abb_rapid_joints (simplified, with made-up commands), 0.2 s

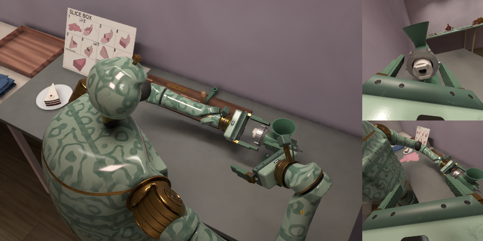R joints 39 42 6 119 -101 125 -75, 343 -214 1245, -9 90 -43, 99 10 1, 110. L joints 53 32 -77 86 -157 -17 -166, 542 -10 1010, 46 -89 -1, -80 -41 -45, 90. Torso joints 391. Base. Camera -89 -749 2119, 28 63 -72, 87 -49 -9
T_ROB_R: MoveAbsJ [39.2,42.4,6.5,118.6,-101.0,125.1,-75.1], v10, fine, tool0;
T_ROB_R: g_MoveTo 110.0;
T_ROB_L: MoveAbsJ [52.8,32.2,-76.9,86.1,-157.1,-17.3,-166.1], v10, fine, tool0;
T_ROB_L: g_MoveTo 90.4;
Set_torso [391.4];
Set_base [0.0,0.0,0.0];

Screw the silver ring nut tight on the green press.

T_ROB_L: MoveAbsJ [55.9,32.7,-81.4,86.1,-146.1,-18.5,-148.3], v100, fine, tool0;
Set_base [-0.1,0.0,0.0];
